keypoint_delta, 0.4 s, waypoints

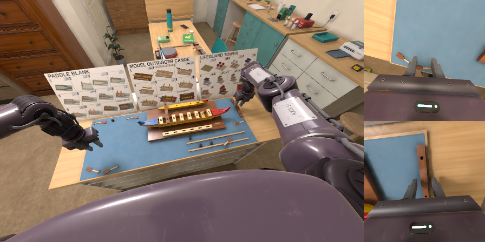R 388 640 547, 0 100 0, 98 0 21, 36. L -414 555 212, 0 100 0, 90 0 43, 34. Base. Camera 683, 0 84 54, 100 0 0

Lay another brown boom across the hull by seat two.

R500510500500501500500501500 L500500500 B500500500
